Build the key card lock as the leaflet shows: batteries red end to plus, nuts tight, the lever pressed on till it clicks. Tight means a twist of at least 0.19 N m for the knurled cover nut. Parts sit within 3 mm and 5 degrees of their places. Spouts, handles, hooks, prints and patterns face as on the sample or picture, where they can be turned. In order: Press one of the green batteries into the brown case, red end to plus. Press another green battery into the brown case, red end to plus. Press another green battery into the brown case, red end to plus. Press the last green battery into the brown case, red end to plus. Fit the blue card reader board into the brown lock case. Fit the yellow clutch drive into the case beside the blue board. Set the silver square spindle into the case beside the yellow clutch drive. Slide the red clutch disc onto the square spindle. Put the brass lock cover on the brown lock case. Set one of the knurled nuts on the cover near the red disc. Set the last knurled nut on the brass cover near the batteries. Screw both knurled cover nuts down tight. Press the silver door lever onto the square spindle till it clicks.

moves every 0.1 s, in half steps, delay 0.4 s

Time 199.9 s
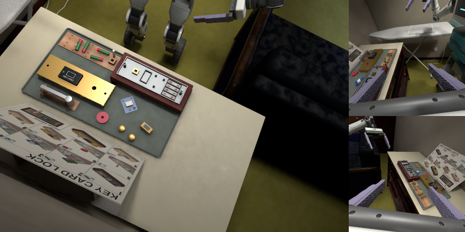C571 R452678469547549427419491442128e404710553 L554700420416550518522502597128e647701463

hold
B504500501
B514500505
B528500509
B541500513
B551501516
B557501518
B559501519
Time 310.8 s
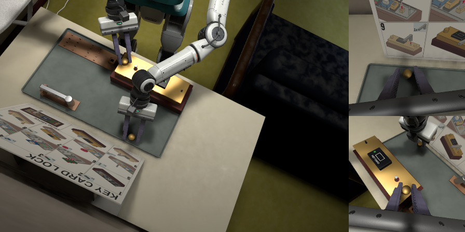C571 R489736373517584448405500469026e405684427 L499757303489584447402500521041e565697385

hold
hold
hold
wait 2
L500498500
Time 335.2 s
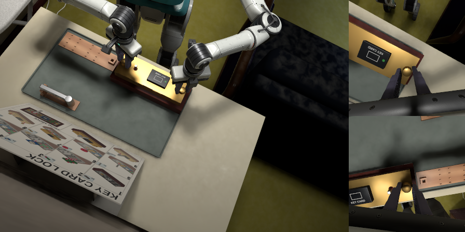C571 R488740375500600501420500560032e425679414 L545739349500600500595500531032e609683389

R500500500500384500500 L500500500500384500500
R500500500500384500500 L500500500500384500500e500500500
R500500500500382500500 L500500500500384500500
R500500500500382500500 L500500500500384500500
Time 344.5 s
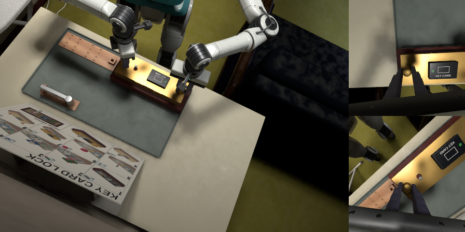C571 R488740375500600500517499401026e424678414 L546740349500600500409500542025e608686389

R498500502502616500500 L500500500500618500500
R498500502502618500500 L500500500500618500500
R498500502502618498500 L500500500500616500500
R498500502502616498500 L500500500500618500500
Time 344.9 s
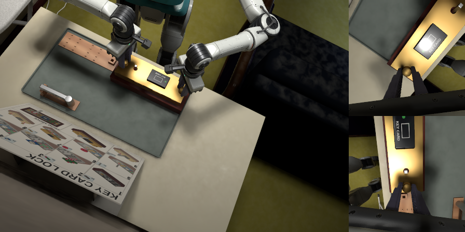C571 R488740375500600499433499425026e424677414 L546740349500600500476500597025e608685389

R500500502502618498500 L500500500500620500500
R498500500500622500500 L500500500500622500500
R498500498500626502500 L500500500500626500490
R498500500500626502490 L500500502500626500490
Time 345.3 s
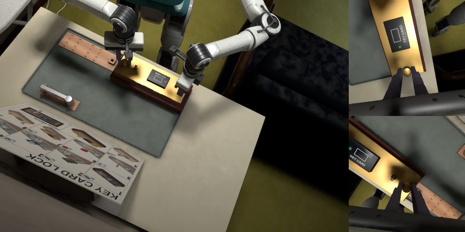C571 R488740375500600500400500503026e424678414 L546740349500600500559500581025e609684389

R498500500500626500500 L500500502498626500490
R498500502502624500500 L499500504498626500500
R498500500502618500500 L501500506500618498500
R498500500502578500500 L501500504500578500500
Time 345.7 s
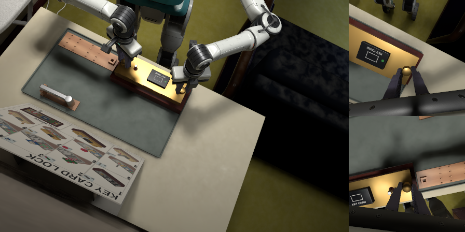C571 R488740375500600500439500579027e424679414 L546740349500600500600500506027e609683389

R498500502502536502490 L502500502500534500500
R500500502502514502490
L500500502500508500504
R500500500
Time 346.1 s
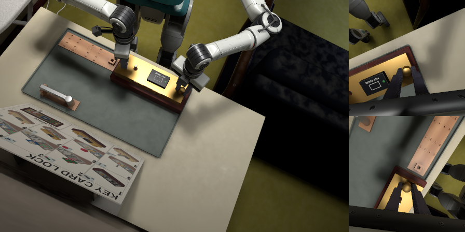C571 R488740375501600500514500599027e424679414 L545740349500600500573500432026e609682389

hold
hold
hold
hold
R500500500500506500510 L500500502500504500510
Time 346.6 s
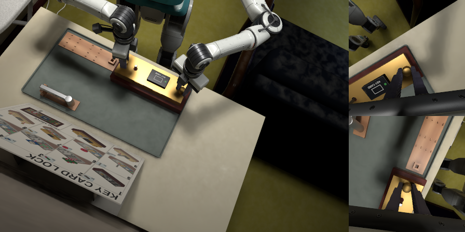C571 R488740375500600500520500598026e424679414 L546740349500600500569500427025e609682389

R500500500500506500506 L500500502500504500507
hold
hold
hold
hold
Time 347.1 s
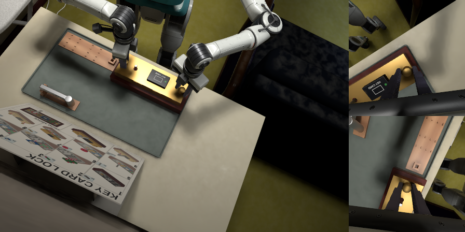C571 R488740375500600500520500598026e424679414 L545740350500600500568500426035e609682389

hold
hold
R500500500500500500503 L500500500500500500503
R500498500
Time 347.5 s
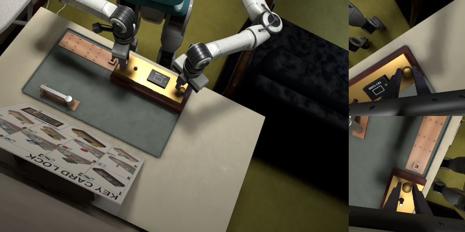C571 R488740375500600500522500597032e424679414 L545740350499600500567500426032e609682389

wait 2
R500490500 L500488498
R498472500 L498470498500498500500
R484462489502488502505 L495464497502484498500
R462464474501468504500 L491472494507460493500
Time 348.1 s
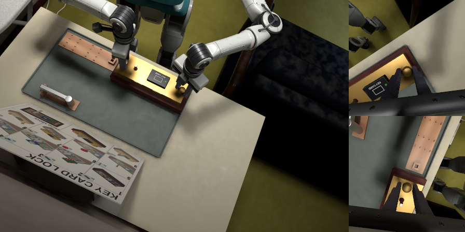C571 R488740375500600500523500597035e424679414 L545740350499600500567500426035e609682389

R454474466501450506500 L488484489510440492505e459484482
R452488466500436508500 L485492491511434494500e462488484
R457496469498430508500 L489494494513434494500e470482488
R461498470496430507500 L489498494513434496500e475482491
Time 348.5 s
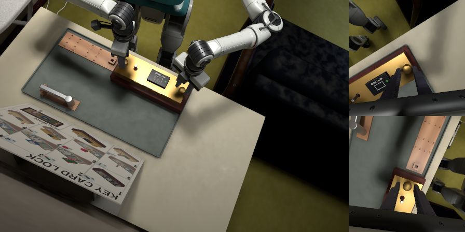C571 R487735374499600500519500598040e424677414 L545735349500600500571500429035e608680388

R459498470494428509500 L485496493513434498500e479488492
R460500468494428509500 L483498493512434500500
R461502468495428507500 L483500493512432500500
R463502468493428507500 L484500491514432503500
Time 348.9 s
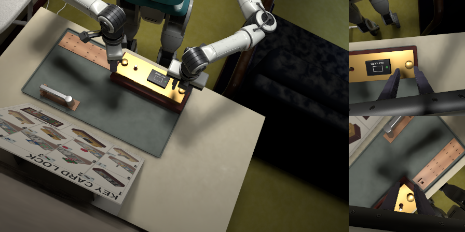C571 R477731367494600499474499597040e423674415 L542732347503599511595500470040e600676385

R463502470491430504500 L482500490513434507500
R465502469491430502500 L482500490511434506500
R465504469491428502500 L482500490511434508500
R465504469489428502500 L482500488508434510500
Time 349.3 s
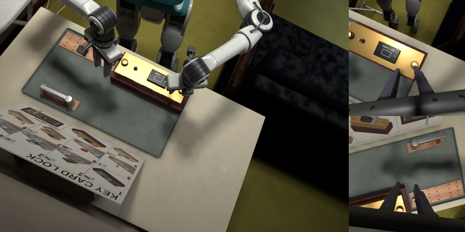C571 R468731360491599491427500569040e419672417 L539732346495598520598500522040e596675384

R467504469490428500500 L482500486508434510500
R467504469490428500500 L481500484508432512500
R469506471490430498500 L481502484506432513500
R469506471491430496500 L483502484504434513500
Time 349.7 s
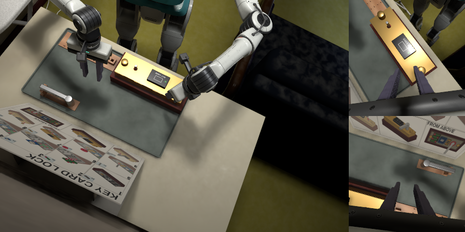C571 R460732353496598481402500521040e412673421 L535732343479595523574500567040e598678384

R469508473491428496500 L483500482504434513500
R468510475491428494500 L483500480501432515500
R467514473493428495500 L486500479499432514500
R463520470495430495500 L488502479497434514500
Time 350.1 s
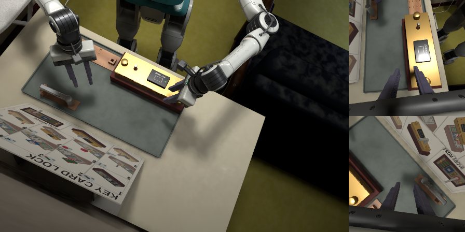C571 R453733346509596475406500467040e406676426 L531732340462591512531500595040e606681388

R466526475495446495500 L486502477496440511500
R476536485496470497500 L482504476496448509500
R485530491 L485502483498464508500
R495514495 L493500493
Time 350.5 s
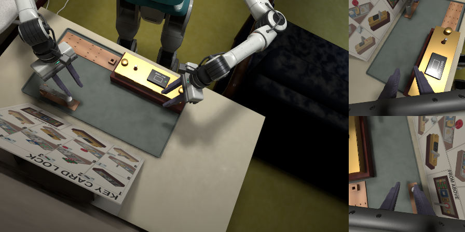C571 R445735341527594479437501423040e406680426 L527732336452587490480500598040e615683393

hold
R500500500 L500500500500500500500
hold
hold
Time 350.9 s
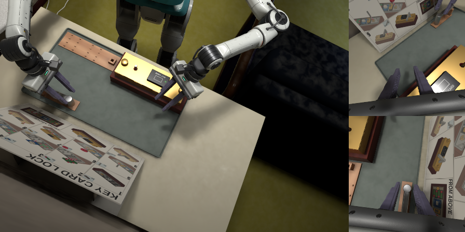C571 R440741337534593485459501409040e412682421 L524733331453583469445500583040e617684394

R500514500500496500500
R500530500500492500500
R500538500
R498536500
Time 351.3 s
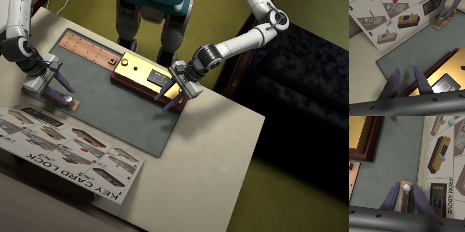C571 R440742336534593485459500409040e412682421 L524733331453583468444500583040e617684394

R500528500
R500518500
R500510500
R500506500500500500474
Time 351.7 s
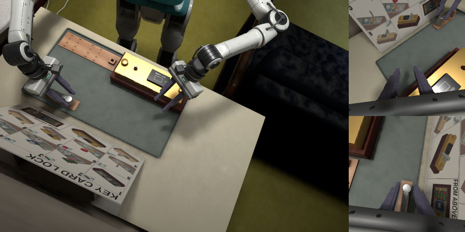C571 R440747336534593486462500407040e414685421 L524733331453583468444500583040e617684394

hold
hold
hold
hold
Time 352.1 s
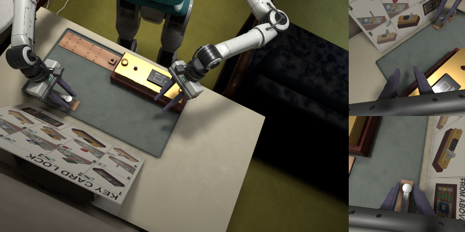C571 R440752336534593486462500407040e414687421 L524733331453583468444500583040e617684394

hold
R500496500
R500482500
R504464501500502500500
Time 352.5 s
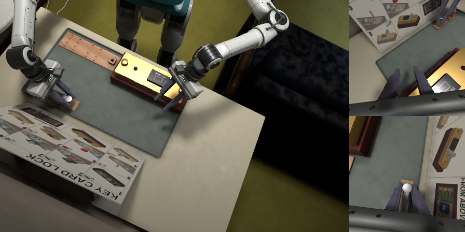C571 R440752336534593486462500407026e414687421 L524733331453583468444500583040e617684394

R522450511500510500500
R544440523500522500500
R561444532500542500500
R572452537500560500500
R578462540500568498500
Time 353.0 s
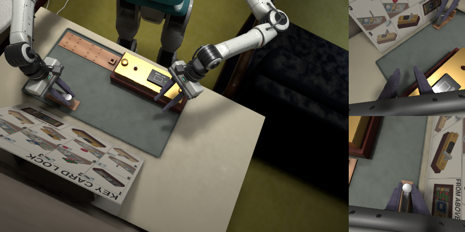C571 R441747337534593486461500408026e414685421 L524733331453583468444500583040e617684394

R579464542500568498500
R581468543500568498500
R581470543500570498500
R579470544502572498500e544466462
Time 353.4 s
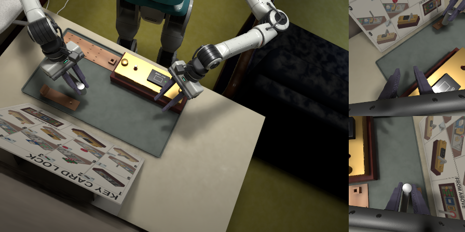C571 R455735344526593474430499428026e404681428 L524732331453583468444500583040e617684394

R579470546502572498500
R578474548502570498500
R579478546500568498500
R579486546500560500500
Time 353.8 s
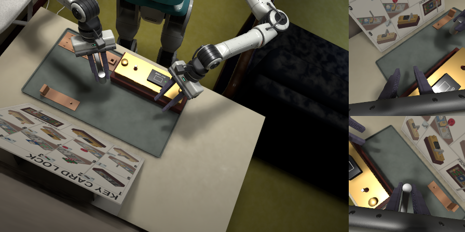C571 R472728353510593463404499473026e406676426 L524733331453583468444500583040e617684394

R573496545500546500500
R551512530500526498500
R524524515500510498500
R507518505
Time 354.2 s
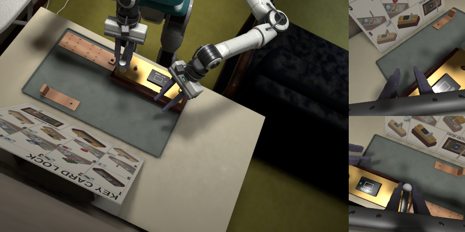C571 R490723364491593463403500525026e423669415 L524732331453583468444500583040e617685394

hold
hold
hold
R500500500
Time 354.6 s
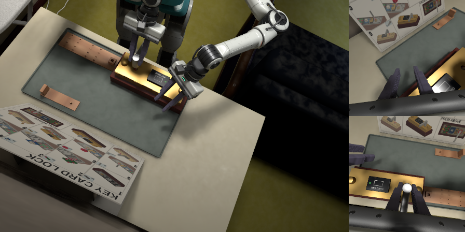C571 R499726369484593465409500541026e436669410 L524733331453583468444500583040e617685394

R500502500
R500504500
R500506500
R500508500
R500510500
R500510500
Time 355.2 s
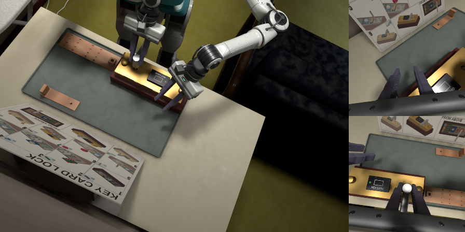C571 R499726370485593465409500541026e436669410 L524733331453583468444500583040e617685394

R500510500
R500510500
R500510500502498500500
R500510500
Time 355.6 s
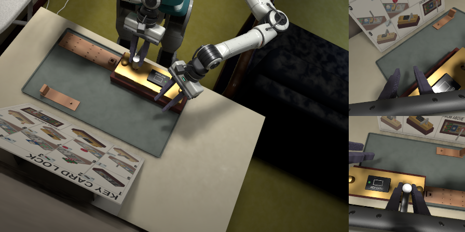C571 R499728369485593465409500541026e436670410 L524733331453583468444500583040e617685394

R500510500500500500500
R500508500
R500508500
R500510500
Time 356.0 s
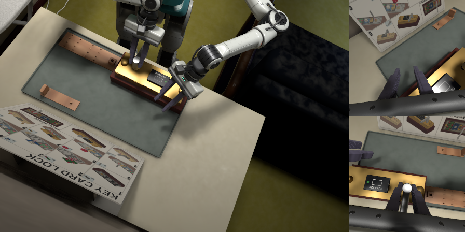C571 R499730369485593466408500540026e436671410 L524733331453583468444500583040e617685394

R500510500
R500508502
R500506502
hold
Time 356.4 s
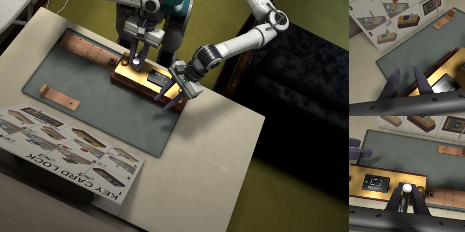C571 R499732369485593466408500540026e436672410 L524732331453583468444500583040e617685394

hold
R498510502504500501500
R497516504
R495522503504500501500
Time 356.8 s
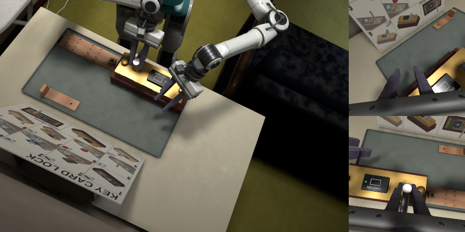C571 R499733369485593465408500540026e436673409 L524732331453583468444500583040e617685394

R495530505506500501500
R495532505
hold
R497520504506500501500
R500506502502500500500
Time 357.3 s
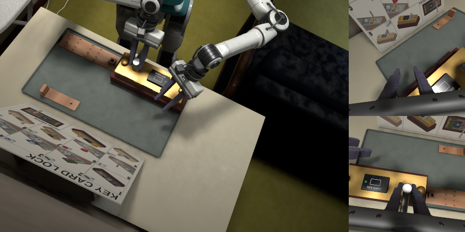C571 R499733369485593465408500540026e436673410 L524732331453583468444500583040e617685394

R500502500
hold
hold
hold
